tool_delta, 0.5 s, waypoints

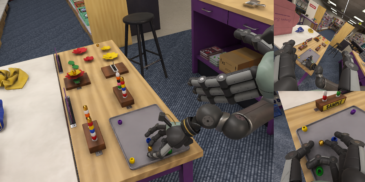R -28 646 651, -79 60 12, 13 -3 99, 29, tips 0 -24 145, 23 49 147, 0 23 147, -23 -22 98. L 134 235 447, -63 15 76, 66 -41 63, 126, tips 0 76 145, 23 -74 147, 0 -74 147, -23 -74 147. Base. Camera 668, -7 53 85, 99 12 0

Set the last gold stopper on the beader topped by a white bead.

R500500500500500500487t500510501i500500500m500494501r500500500 L500500500500500500500 B500500500
